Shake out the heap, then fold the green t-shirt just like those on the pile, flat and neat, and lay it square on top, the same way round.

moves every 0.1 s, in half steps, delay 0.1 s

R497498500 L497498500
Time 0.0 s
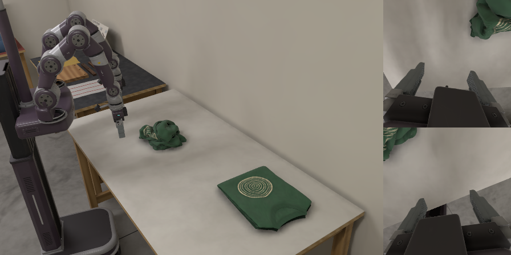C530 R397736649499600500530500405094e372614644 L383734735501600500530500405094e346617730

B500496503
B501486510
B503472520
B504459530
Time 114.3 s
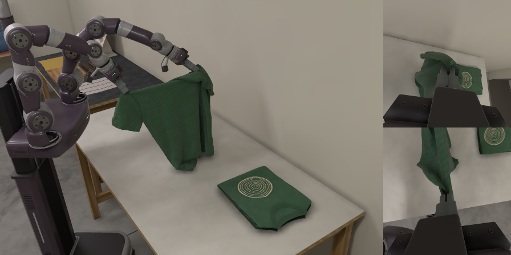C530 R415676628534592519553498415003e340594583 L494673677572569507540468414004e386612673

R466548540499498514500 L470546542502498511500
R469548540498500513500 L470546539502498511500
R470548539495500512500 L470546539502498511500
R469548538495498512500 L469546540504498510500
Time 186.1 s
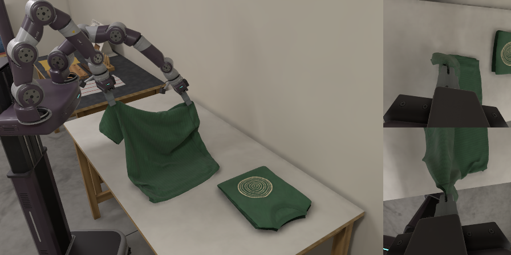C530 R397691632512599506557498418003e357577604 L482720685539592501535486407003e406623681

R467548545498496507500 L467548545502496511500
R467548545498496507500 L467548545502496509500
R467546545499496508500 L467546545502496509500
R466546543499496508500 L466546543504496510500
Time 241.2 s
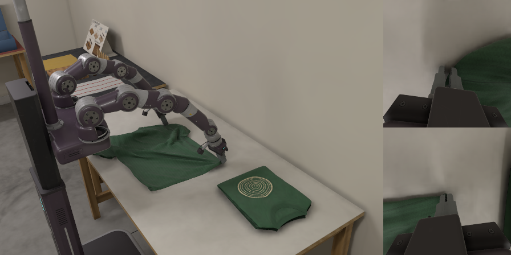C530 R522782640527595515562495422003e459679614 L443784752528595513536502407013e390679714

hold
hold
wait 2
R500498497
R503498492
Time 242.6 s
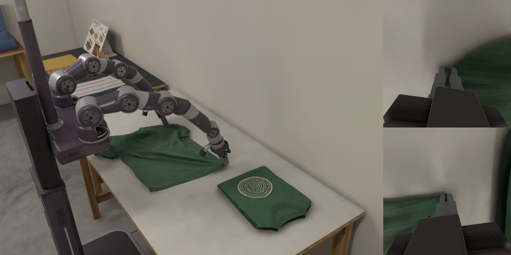C530 R525782636527595515562495422003e460681611 L443784752528595513536502407013e390679714

R505498490
R504498489
R502498487
R504498489
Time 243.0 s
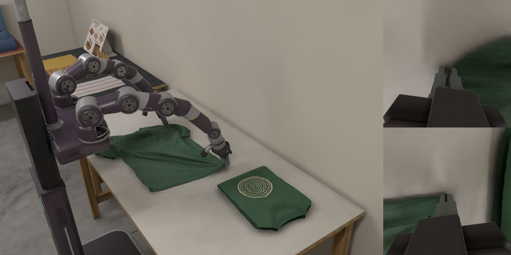C530 R526782633527595515562495422003e460681609 L443784752528595513536502407013e390679714

R502498490
R502498490
R505498490
R505498490
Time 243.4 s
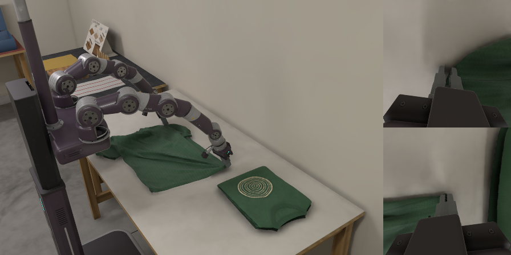C530 R527782631527595515562495422003e461682608 L443784752528595513536502407013e390679714

R505498488
R504498489
hold
hold
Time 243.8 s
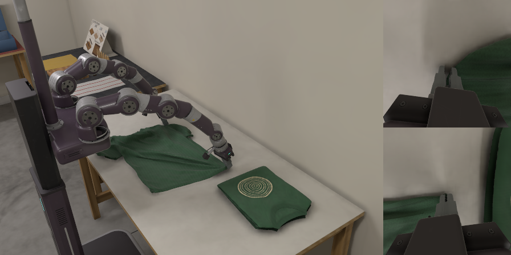C530 R528782630527595515562495422003e461682607 L443784752528595513536502407013e390679714

hold
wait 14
R494498508
R488498516
R483496520
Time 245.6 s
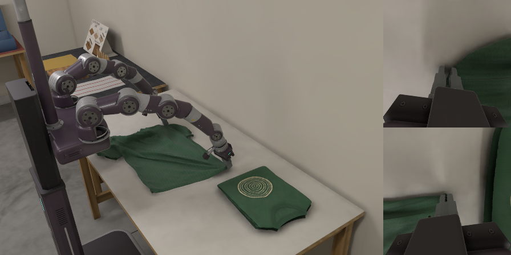C530 R528782631527595515562495422003e461682608 L443784752528595513536502407013e390679714

R485496519 L497500500500500500504
R488498513 L497494500
R494498508 L496488498502500499503
R495498504 L496482498
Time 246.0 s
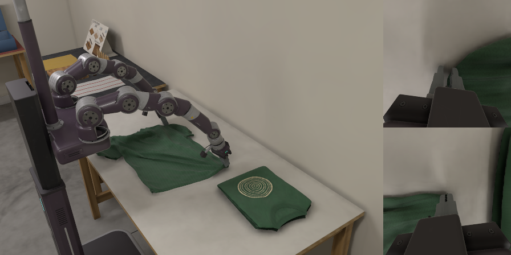C530 R525782635527595515562495422003e460680610 L443783752528595513536502407020e390677714

R496498501 L496484495500500500509
R496496501 L498492491496498501500
R495496504 L498500489490496501509
R495498504 L499504487490494501500
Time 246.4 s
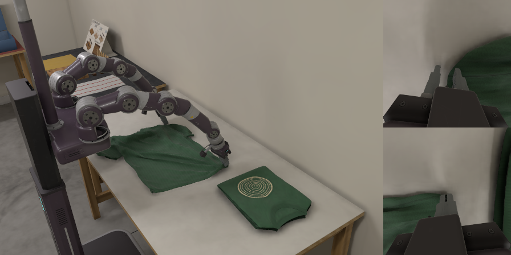C530 R525782635527595515562495422003e460680611 L443781751528595511537500407038e390676714

R495498504 L499506487490494501500
R496498501 L499502490
hold
hold
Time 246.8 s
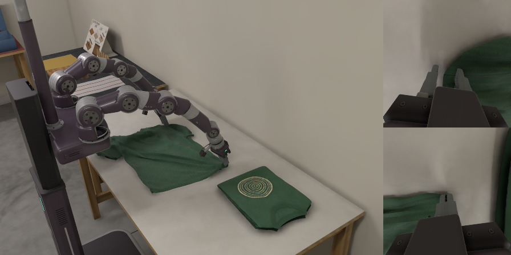C530 R525782636527595515562495422003e460680611 L443782749527596507540496408038e390677714

hold
L495502497
L492506494
L489508491
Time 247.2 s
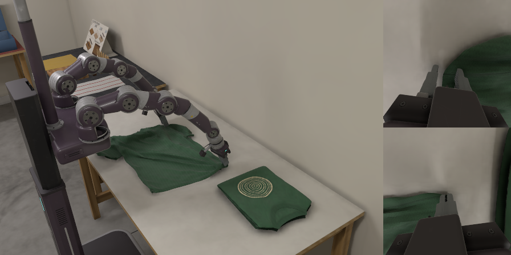C530 R525782636527595515562495422003e460680611 L442783748527596507540496408038e390677714

L492506491
L495502494
hold
hold
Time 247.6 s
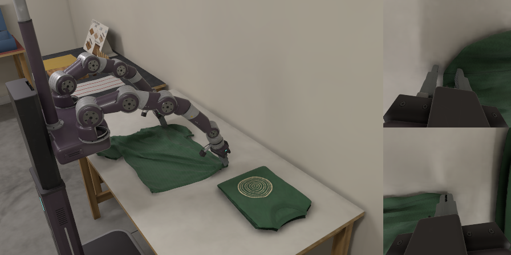C530 R525782636527595515562495422003e460680611 L442784747527596507540496408038e390677713

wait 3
L499500498
L499502498
hold
L497502500500500500491
hold
hold
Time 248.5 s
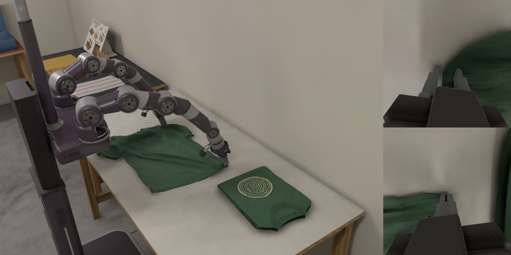C530 R524782636527595515562495422003e460680611 L442784747527596507540495408029e390677714

hold
L499504498500500500490
L499502498
L497502500500500500490
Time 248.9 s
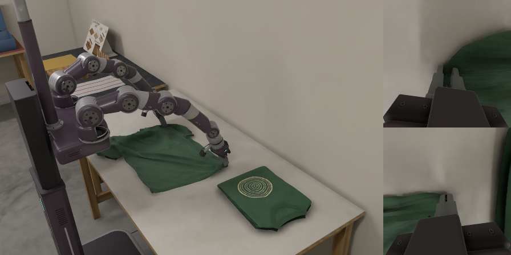C530 R524782636527595515562495422003e460680611 L442784747527596507540495408009e390677714

hold
L497504500500500500495
hold
L496502498
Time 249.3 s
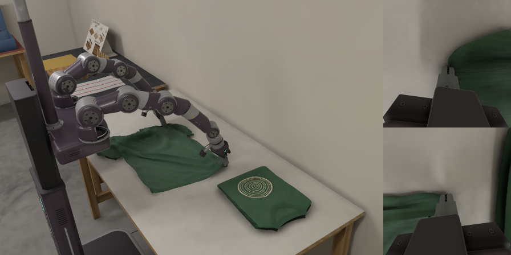C530 R524782636527595515562495422003e460680611 L442784747527596507540495408002e390677714

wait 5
L496504498
hold
hold
hold
L496502498
hold
hold
L497504500
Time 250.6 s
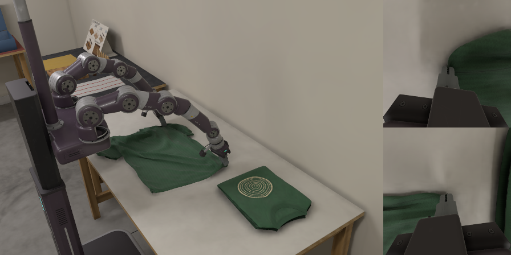C530 R525782636527595515562495422003e460680611 L442784747527596507540495408002e390677714

hold
L496502498
hold
hold
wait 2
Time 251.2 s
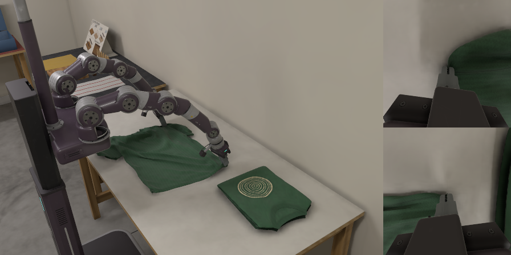C530 R524782636527595515562495422003e460680611 L442784747527596507540495408002e390677714

L497504500
hold
L496502498
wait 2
L497504500
hold
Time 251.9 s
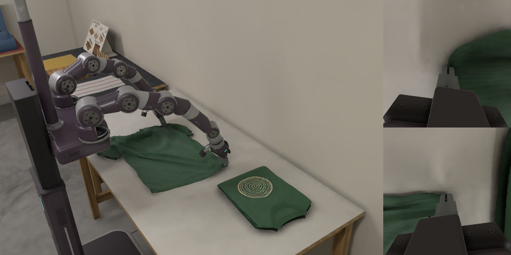C530 R524782636527595515562495422003e460680611 L442784747527596507540495408002e390677714

L496502498
hold
hold
hold
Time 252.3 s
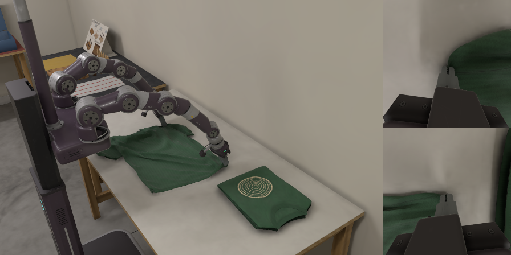C530 R525782636527595515562495422003e460680611 L442784747527596507540495408002e390677714

L497504500
hold
L496502498
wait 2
L497504500
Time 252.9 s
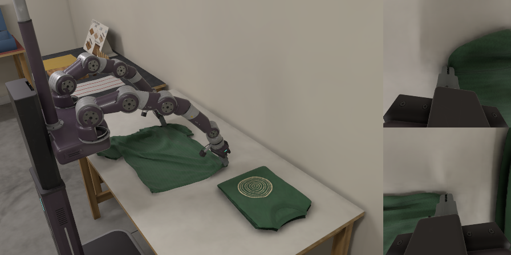C530 R525782636527595515562495422003e460680611 L442784747527596507540495408002e390677714

hold
L496502498
hold
hold
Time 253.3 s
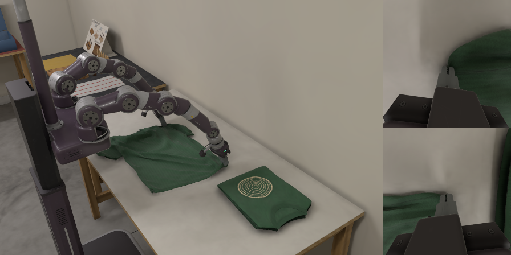C530 R525782636527595515562495422003e460680611 L442784747527596507540495408002e390677714

hold
L497504500
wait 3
L496502498
hold
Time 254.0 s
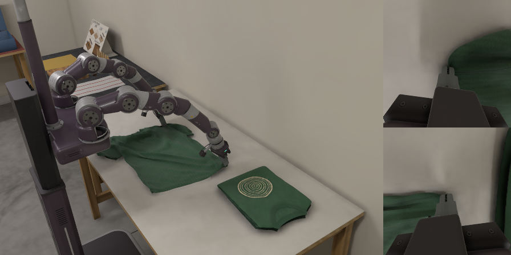C530 R524782636527595515562495422003e460680611 L442784747527596507540495408002e390677714

L499504498
hold
L496502498
hold
hold
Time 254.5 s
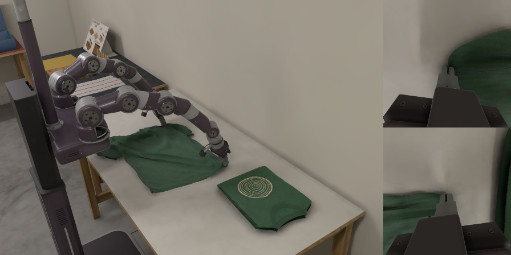C530 R524782636527595515562495422003e460680611 L442784747527596507540495408002e390677714

hold
hold
L497494500503496500497
L496492498506494500500
L494490500507492499500
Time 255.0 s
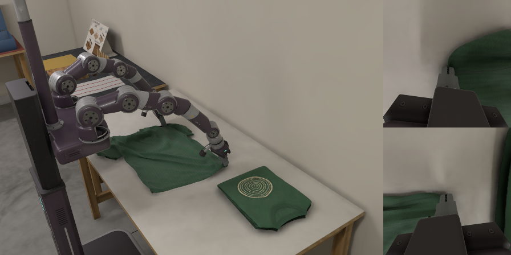C530 R525782636527595515562495422003e460680611 L442783748527596509542496409002e390676713

L496486501508492501500
L496486501507492502500
L496486501506492500500
L497490500
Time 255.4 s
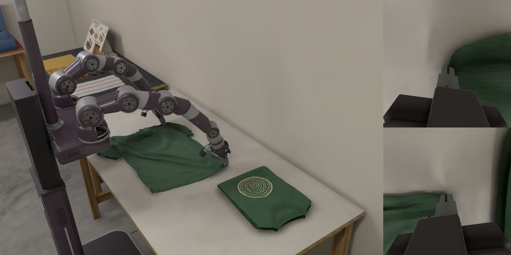C530 R525782636527595515562495422003e460680611 L441781748526595516548502412002e391672712

hold
hold
hold
L497498503
L492498507
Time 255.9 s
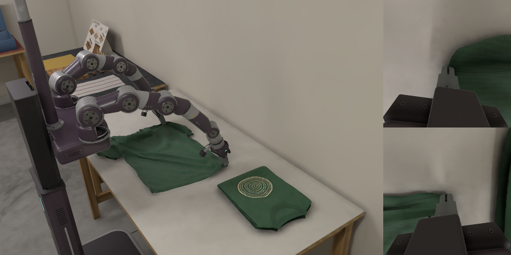C530 R525782636527595515562495422003e460680611 L441781748526595516548502412002e391671712

L491498508
L492498509
L492498509
L491498511
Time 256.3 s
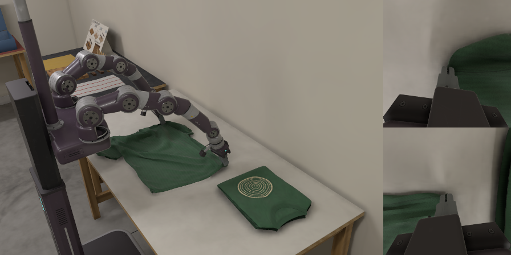C530 R525782636527595515562495422003e460680611 L440781750526595516548502412002e391671713

L491498511
L491498508
L491498508
L491498508
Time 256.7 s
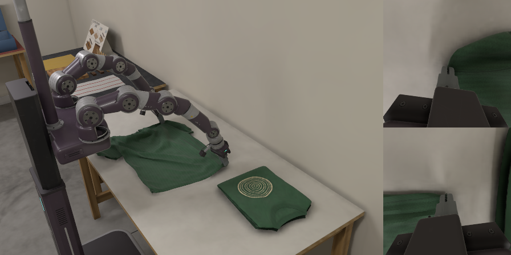C530 R525782636527595515562495422003e460680611 L438781752526595516548502412002e389672714

L492498509
L491498511
L491498511
L491498508
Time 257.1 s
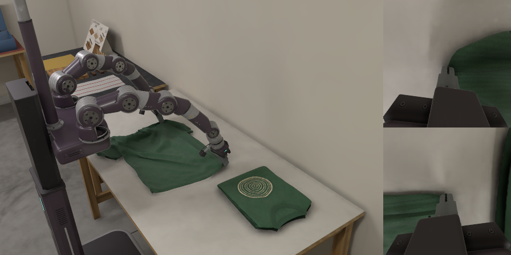C530 R524782636527595515562495422003e460680611 L437780754526595516548502412002e388672715

L491498508
L492498509
L491498511
L499498496
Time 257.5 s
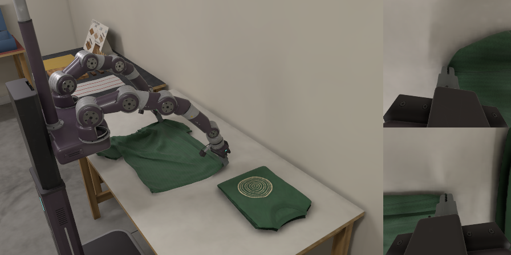C530 R524782636527595515562495422003e460680611 L436780756526595516548502412002e387672716

hold
hold
hold
hold
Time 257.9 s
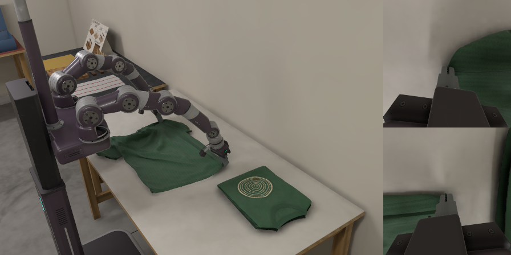C530 R524782636527595515562495422003e460680611 L436780755526595516548502412002e388672716

hold
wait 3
R482468492498504501500 L490470495501498502500
R466440485498506504500 L482442492500494503500
R460424482498506504500 L478428490498494504500
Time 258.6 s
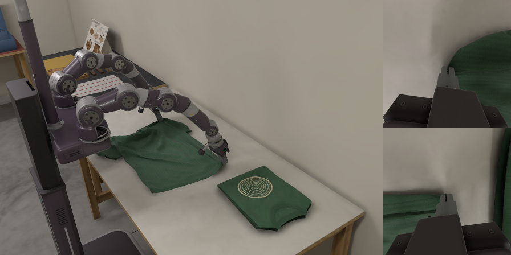C530 R520774634526596514560495420003e459671611 L434773754525595517550502414002e387665715

R460426482497508505500 L478430490497494505500
R463426482498508507500 L480430489498494507500
R464428483498508507500 L481430490498496507500
R467426484498506504500 L481426490498496504500
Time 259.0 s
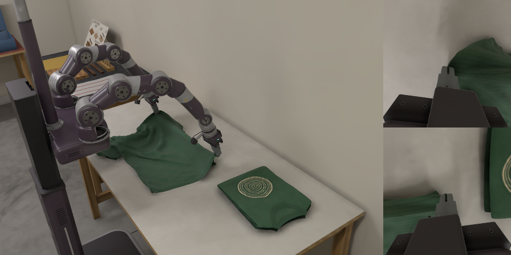C530 R514760631524596512555496417003e455653609 L430760752521596517553503415002e385651712

R468424485498504501500 L478424490
R471422485500504500500 L478424490500498500500
R473422487500502497500 L479424492503498497500
R474422488502500496500 L481424493506498498500
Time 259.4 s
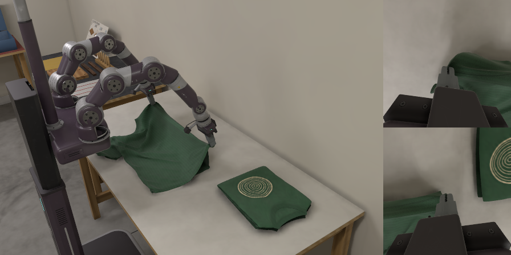C530 R508744628525596511553496415003e448637607 L426744750521596518554503416002e379637708

R475422490502500496500 L482422492504500499500
R477420489502500496500 L481422490503500497500
R478420487500500494500 L479422492505500496500
R480420489500500494500 L479422492505500496500
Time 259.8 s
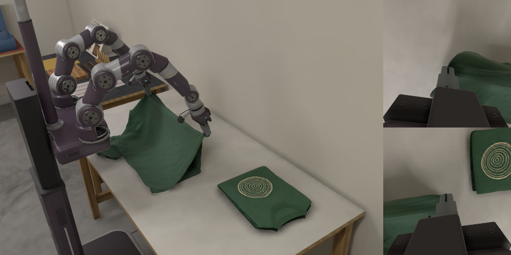C530 R502725626530595513553495415003e439623604 L422725748524595522554505416002e372625702

R478420490502500496500 L481422493503500497500
R478420490502500496500 L481420493503498497500
R481420490502500496500 L481420493505498496500
R481420490500500494500 L481420493505500496500
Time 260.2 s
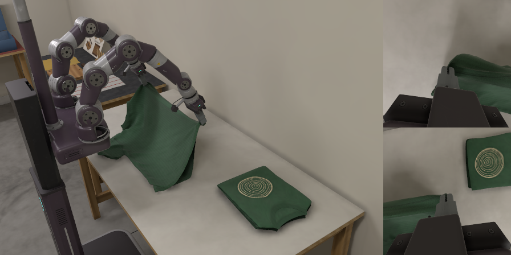C530 R499710624532594514553494415003e428613600 L419710747527593524555506417002e364614695

R480418489502500493500 L481420493505500496500
R481418490504500489500 L483420493509500492500
R482418492505500485500 L483420493512500489500
R482418492507500483500 L483418496514500488500
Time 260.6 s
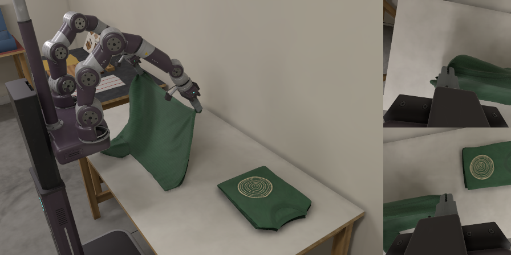C530 R495693623540590516552492415003e415604596 L415694745532590530555508417002e354607686

R482416492508500482500 L483416496514500485500
R483416493508500482500e463488488 L485416495514500485500e456470459
R483416493508500482500e438480480 L485418495512500487500e460470460
R485416492507500481500 L486418496512500487500
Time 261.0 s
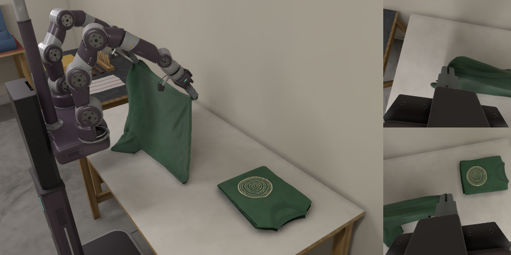C530 R492676621552583522551491415003e401599591 L412676744542582538556510418002e345600677

R483418493507500481500 L483420496514500485500
R483418493507500481500 L483418496514498485500
R483416493507500483500 L483416496514498485500
R485416492507500483500 L485416495514500485500
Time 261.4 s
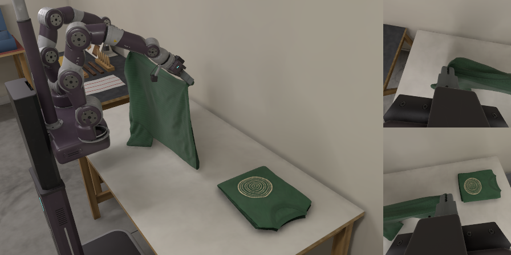C530 R488658620562574526550488414003e388597587 L409658743550573547558512419002e336598667

R486418493507500481500e472500492 L486418496514500488500e471474467
R488416495507500481500e475500493 L487418498512500487500e472478468
R488422495507500483500 L489426499512500487500
R492452497505500488500e473486494 L492454499509500492500e486504483
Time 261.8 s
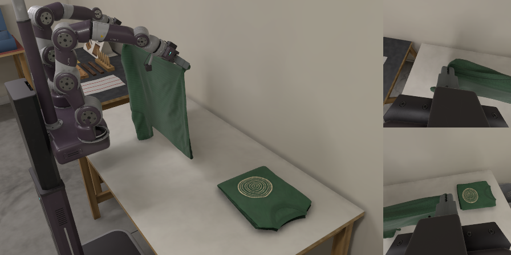C530 R486640619571563530548486414003e378596585 L406641742557563553559514420002e329595660

Re493490498 Le495500494
L500498500
hold
R500500500
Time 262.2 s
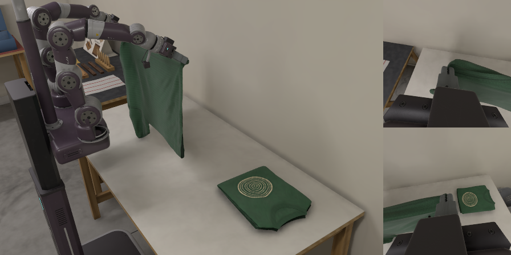C530 R486639619573561531548486413003e377595584 L406639742558561554559514420002e329595659

hold
hold
hold
hold
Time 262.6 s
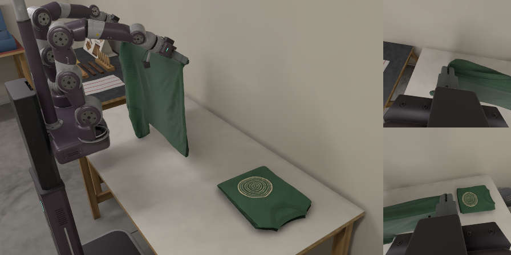C530 R485639619573561531548486413003e377595584 L406639742558561554559514420002e329595659

hold
L498498501
hold
hold
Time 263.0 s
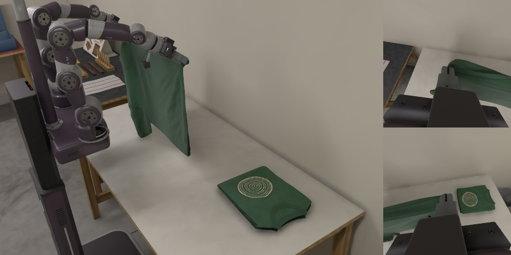C530 R485639619573561531548486413003e377595584 L406639742558561554559514420002e329595659

hold
hold
hold
hold
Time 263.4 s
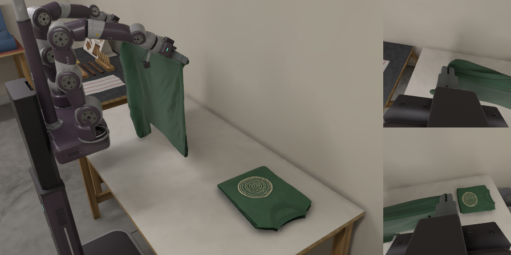C530 R485639619573561531548486413003e377595584 L406639742558561554559514420002e329595659

hold
hold
hold
hold
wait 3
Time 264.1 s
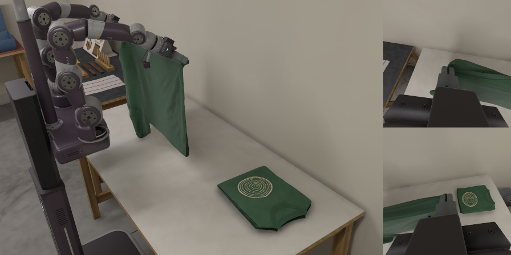C530 R485639619573561531548486413003e377595584 L406639742558561554559514420002e329595659

hold
hold
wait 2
R549532529 L546532531
R588560556 L588560558
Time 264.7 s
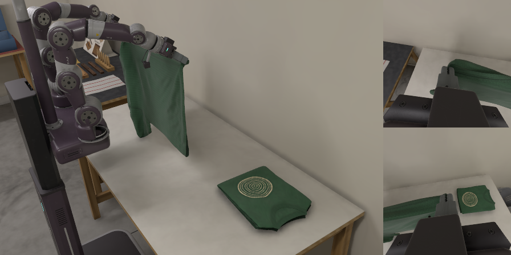C530 R486639620573561531548486413003e382594586 L407639743558561554559514420002e332594663

R575550549 L576550548
R524514516 L525516513
R450464467 L450464467
R398432435 L399430436
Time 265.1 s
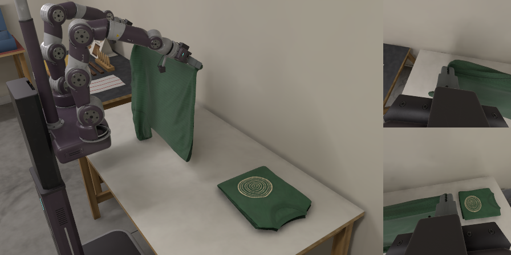C530 R498647627572562530548486414003e386595587 L419648751557562553559514420002e335594667

R417446448e428494481 L417444448e457502450
R478486484e483494496 L475486487e493494492
R563538535 L557538541e542490551
R609568567 L605568568e572498583
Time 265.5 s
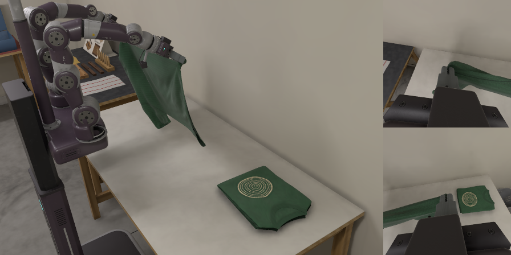C530 R485638619573560531548486413003e382594586 L405639742558561554559514420002e332593664

R581552554 L582552551
R516510512 L519510510
R444456464 L443456465
R406426438 L405426440
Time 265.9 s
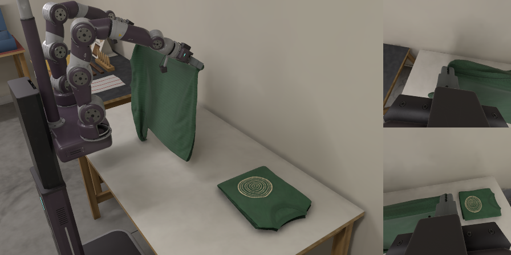C530 R499648628572562530548486414003e387594587 L420648751557562553559514420002e336593667

R431446454500502500500 L431448457
L481484490
hold
hold
